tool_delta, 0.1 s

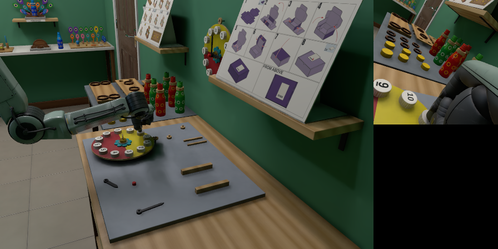R -185 544 1136, -5 96 29, 8 -28 96, 0, tips 27 53 97, 23 57 149, 8 52 90, -14 48 79. Base. Camera 610, 1 42 91, 100 -2 0

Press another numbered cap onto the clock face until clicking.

R500499501502500500500t500501500i499503501m500500501r500500500 B500500500
